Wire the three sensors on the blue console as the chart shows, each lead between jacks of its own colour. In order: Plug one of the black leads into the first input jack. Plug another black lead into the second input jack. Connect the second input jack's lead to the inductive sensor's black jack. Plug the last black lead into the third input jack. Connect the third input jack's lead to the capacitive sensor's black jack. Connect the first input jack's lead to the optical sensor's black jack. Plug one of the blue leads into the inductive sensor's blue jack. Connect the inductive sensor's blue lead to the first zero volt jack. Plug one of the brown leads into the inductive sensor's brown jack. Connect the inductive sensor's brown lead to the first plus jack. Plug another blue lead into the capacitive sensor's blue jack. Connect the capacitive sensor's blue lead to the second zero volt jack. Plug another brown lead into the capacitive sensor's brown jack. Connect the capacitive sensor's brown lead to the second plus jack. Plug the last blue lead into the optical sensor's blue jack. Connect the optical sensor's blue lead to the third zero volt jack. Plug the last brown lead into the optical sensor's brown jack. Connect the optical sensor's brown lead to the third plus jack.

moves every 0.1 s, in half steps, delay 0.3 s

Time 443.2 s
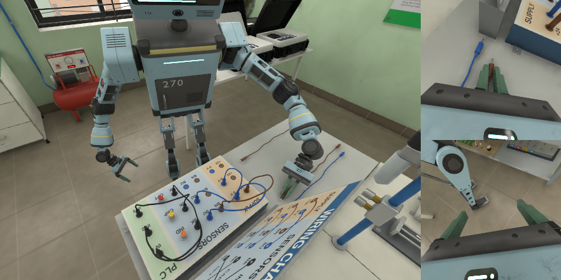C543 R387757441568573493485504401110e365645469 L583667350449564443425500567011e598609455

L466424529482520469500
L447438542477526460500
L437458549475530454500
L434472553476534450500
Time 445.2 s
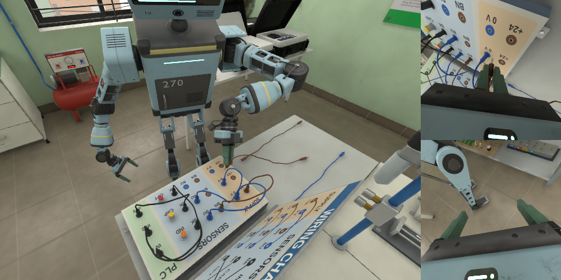C543 R387757441568573493485504401110e365645469 L524641368501577436582536545011e593583438

L452512421504520472500e410494452
L477516431501510486500e442506474
L499520452500504496500
L506516473
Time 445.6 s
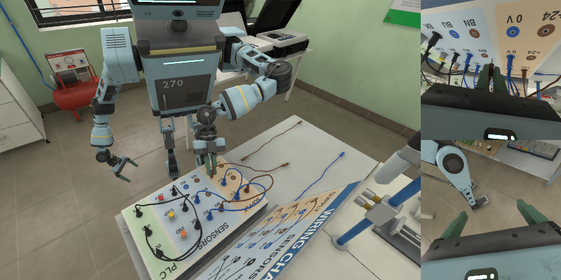C543 R387757441568573493485505401110e365645470 L509642354513577437597504524011e571577421

hold
hold
hold
hold
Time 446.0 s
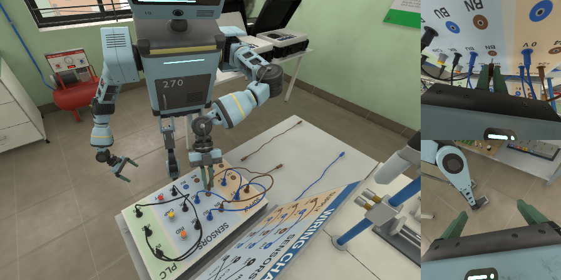C543 R387757441568573493485505401110e365645469 L507645345514577437598499521011e562578418

L498512500
L496522500
L496524500
L500516500
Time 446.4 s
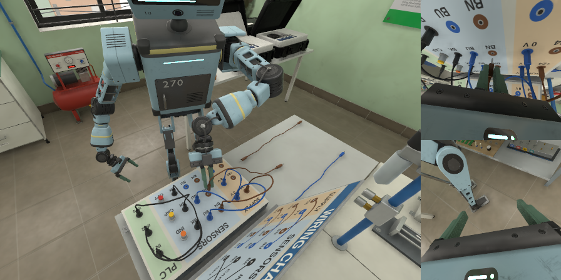C543 R387757441568573493485504401110e365645469 L507645345514577437598500521011e563579418

L500510500
hold
hold
hold
